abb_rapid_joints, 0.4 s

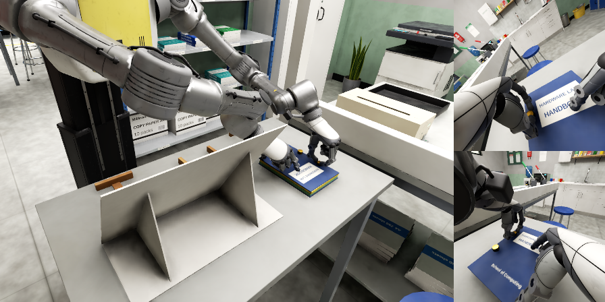R joints 78 12 -95 82 -152 49 -51, 566 208 38, -1 53 -85, 100 -3 -3, 71, tips 9 -9 133, 16 109 135, 7 47 81, -11 43 72. L joints 25 42 -36 99 25 -61 38, 670 288 33, 4 -1 -100, -99 13 -4, 2, tips 17 -36 123, 24 -61 123, 7 -47 74, -11 -44 66. Torso joints 828. Base. Camera 832 -529 565, -46 70 -55, 82 57 4
T_ROB_R: MoveAbsJ [77.7,12.1,-94.7,82.3,-151.6,48.9,-50.6], vmax, fine, tool0;
T_ROB_R: g_MoveTo 70.9;
T_ROB_R: Set_thumb [9.0,-8.9,132.7];
T_ROB_R: Set_index [16.5,109.1,134.9];
T_ROB_R: Set_middle [6.5,47.2,80.6];
T_ROB_R: Set_ring [-10.9,43.4,71.5];
T_ROB_L: MoveAbsJ [24.5,41.8,-36.3,99.4,25.0,-60.7,38.5], vmax, fine, tool0;
T_ROB_L: g_MoveTo 1.8;
T_ROB_L: Set_thumb [17.3,-36.3,122.5];
T_ROB_L: Set_index [24.0,-61.3,123.1];
T_ROB_L: Set_middle [6.7,-47.4,73.8];
T_ROB_L: Set_ring [-10.9,-43.8,65.7];
Set_torso [827.5];
Set_base [0.0,0.0,0.0];

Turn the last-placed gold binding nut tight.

T_ROB_R: MoveAbsJ [76.8,11.5,-95.3,81.3,-152.5,48.3,-50.7], vmax, fine, tool0;
T_ROB_R: g_MoveTo 55.8;
T_ROB_R: Set_thumb [9.4,-6.0,133.7];
T_ROB_R: Set_index [14.3,97.2,136.8];
T_ROB_R: Set_middle [6.3,46.9,81.1];
T_ROB_R: Set_ring [-10.3,43.1,71.3];
T_ROB_L: MoveAbsJ [24.7,41.8,-36.4,98.8,25.2,-60.5,38.2], vmax, fine, tool0;
T_ROB_L: g_MoveTo 0.0;
T_ROB_L: Set_thumb [19.8,-58.4,112.5];
T_ROB_L: Set_index [22.6,-44.6,112.8];
T_ROB_L: Set_middle [6.7,-47.4,69.5];
T_ROB_L: Set_ring [-10.9,-45.1,61.4];
Set_torso [826.4];
Set_base [0.1,-0.1,0.0];
